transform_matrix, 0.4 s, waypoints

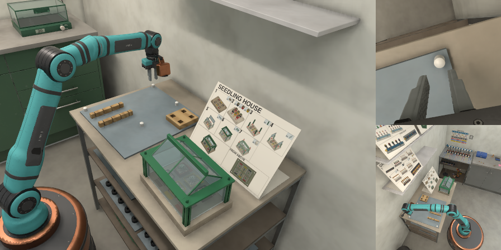R 913 97 75, 0 -1 -100, 98 -19 0, 28. Base. Camera -60 -1062 865, 60 54 -60, 69 -72 4
matrix: 0.187 0.982 -0.002 0.913 0.982 -0.187 -0.005 0.097 -0.006 -0.001 -1.000 0.075; gripper: 0.028
base: 0.000 0.000 0.000

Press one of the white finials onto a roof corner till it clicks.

matrix: 0.188 0.982 0.002 0.919 0.982 -0.188 0.001 0.107 0.002 0.002 -1.000 0.057
